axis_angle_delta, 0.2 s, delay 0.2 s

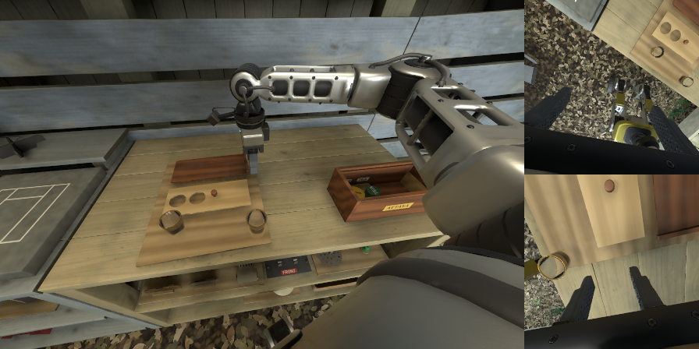R 463 -195 173, -1 0 -100, 95 -31 -1, 50. L 361 258 507, 0 0 -100, 0 -100 0, 110. Base. Head -28 44. Camera 112 -39 496, 63 -34 -70, -47 -88 0

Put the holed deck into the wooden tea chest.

right position: 4.9 8.4 -1.3; rotation: -0.10 -0.44 0.89 0.8
left position: 0.0 0.0 0.0; rotation: -0.87 0.49 0.11 0.1
base: 0.0 0.0 0.0
